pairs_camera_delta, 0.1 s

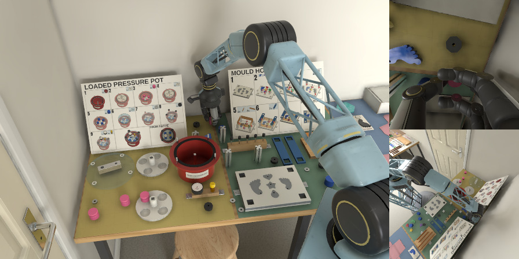R 84 -53 1541, 12 72 69, -23 -66 72, 29, tips 0 -26 176, 30 -20 143, 0 27 178, -30 -20 143. Camera 974, -4 -77 -64

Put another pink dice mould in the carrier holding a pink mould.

position x=+0 y=-6 z=-5 grip=-15 thumb thumb_x=+0 thumb_y=+7 thumb_z=-2 index index_x=+0 index_y=+0 index_z=+0 middle middle_x=+0 middle_y=-10 middle_z=-3 ring ring_x=+0 ring_y=+0 ring_z=-1
